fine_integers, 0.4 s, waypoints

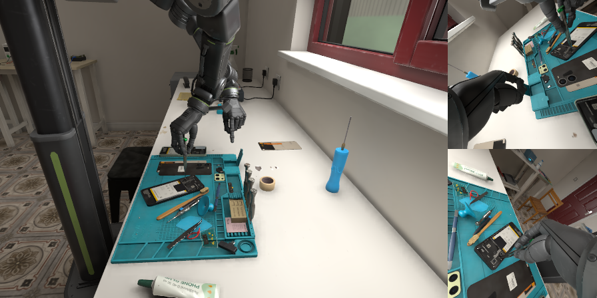R 259 -232 853, -3 0 -100, -89 -46 3, 3, tips 13 31 105, 20 46 106, 5 47 106, -8 34 52, -18 34 47. L 421 -119 842, -6 0 -100, -13 99 1, 0, tips 28 -65 79, 24 -89 104, 5 -33 54, -8 -32 49, -18 -31 46. Base. Camera 189 -866 1180, 24 86 -45, 96 -26 2
25860,-23210,85253,26680,-16296,-450,262,1260,3132,10505,1955,4570,10570,501,4739,10599,-787,3384,5209,-1815,3363,4686,42086,-11930,84201,1947,-30793,-100,0,2769,-6517,7911,2361,-8915,10421,463,-3338,5369,-790,-3174,4938,-1823,-3130,4621,0,0,0

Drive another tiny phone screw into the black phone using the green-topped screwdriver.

25742,-23349,85092,22957,-21310,-522,0,1145,3642,10362,1983,4486,10477,495,4397,10461,-792,3387,5200,-1800,3366,4677,42087,-11950,84198,1948,-30787,-89,0,2774,-6530,7892,2399,-9231,10228,460,-3340,5360,-791,-3177,4930,-1807,-3134,4612,-1,-1,-2
